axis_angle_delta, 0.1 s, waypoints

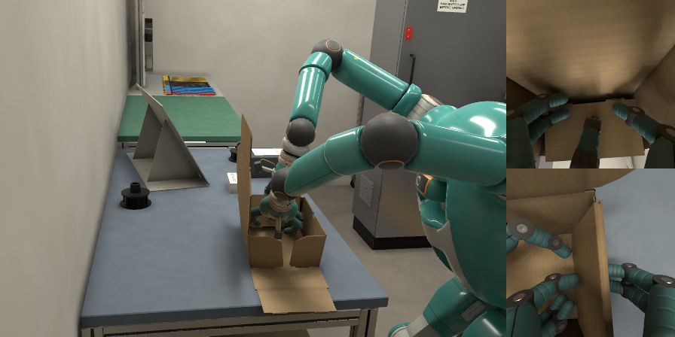R 530 -96 36, 29 1 -96, 0 -100 -1, 30, tips 0 -23 129, 12 23 130, -12 24 131. L 525 -57 26, 2 -69 -72, 99 -9 10, 59, tips 0 39 137, 12 -38 138, -12 -37 138. Base. Camera 696 1137 566, -9 -95 -31, -100 8 5

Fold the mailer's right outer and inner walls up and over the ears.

right position: -0.1 -0.1 -0.4; rotation: -0.22 0.97 -0.07 0.4; gripper: 2.6; thumb: 0.0 0.5 -0.2; index: 0.0 -0.2 0.0; middle: 0.0 -0.1 -0.1
left position: 0.1 0.0 0.0; rotation: -0.85 -0.52 -0.05 0.4; gripper: 5.9; thumb: 0.0 0.1 0.0; index: 0.0 0.0 0.0; middle: 0.0 0.0 0.0
base: 0.0 0.0 0.0
